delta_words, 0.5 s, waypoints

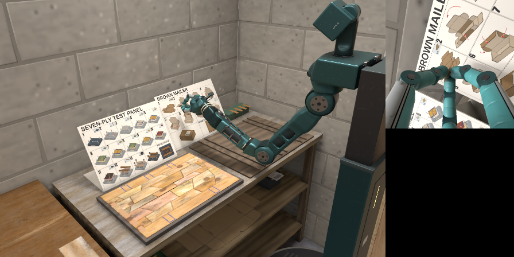R -59 638 1582, -63 28 73, 7 95 -30, 3, tips 0 -11 152, 8 5 151, -8 4 152. Base. Camera 867, -1 44 90, 100 3 0

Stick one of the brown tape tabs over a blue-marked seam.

R left 48 down 51 near 118 tipnear 11 ccw 2 tipright 8 close 1t500500500i500500500m501500500 B500500500
